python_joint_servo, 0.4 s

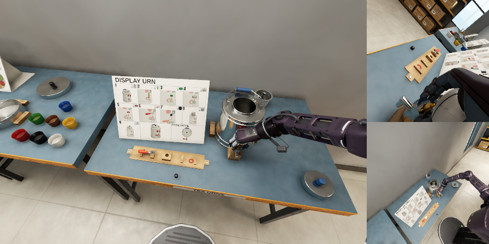R joints 84 42 -126 74 -24 44 72, 487 -162 95, 4 9 -99, -11 99 9, 27, tips 12 17 105, 20 56 106, 6 57 105, -8 34 55, -18 33 50. Torso joints 760. Base. Camera 126 9 675, 62 10 -78, 15 -99 0
arm.servo_j([1.470, 0.727, -2.207, 1.288, -0.419, 0.773, 1.261])
arm.gripper.move(0.027)
arm.move_thumb(0.012, 0.017, 0.105)
arm.move_index(0.020, 0.056, 0.106)
arm.move_middle(0.006, 0.057, 0.105)
arm.move_ring(-0.008, 0.034, 0.055)
arm.move_little(-0.018, 0.033, 0.050)
torso.move(0.760)
base.move(0.000, 0.000, 0.000)

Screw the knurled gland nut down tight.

arm.servo_j([1.614, 0.804, -2.434, 1.673, -0.331, 0.039, 1.719])
arm.gripper.move(0.010)
arm.move_thumb(0.015, 0.040, 0.099)
arm.move_index(0.019, 0.048, 0.103)
arm.move_middle(0.004, 0.049, 0.102)
arm.move_ring(-0.008, 0.034, 0.052)
arm.move_little(-0.017, 0.033, 0.047)
